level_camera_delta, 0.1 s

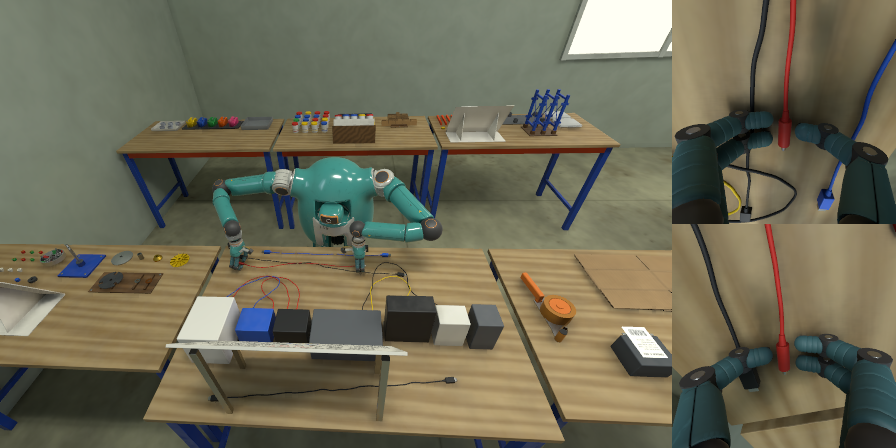R -507 1106 1081, -6 100 2, -30 0 -95, 22, tips 0 -20 130, 12 18 130, -12 19 131. L 68 1106 1043, 5 100 0, 3 0 100, 21, tips 0 20 129, 12 -18 130, -12 -19 131. Base. Camera 1966, -3 63 78, 100 4 0

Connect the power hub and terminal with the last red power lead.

R500501500500500500501t500500500i500501501m500499500 L500501500500500500501t500500500i500499501m500500500 B500500500
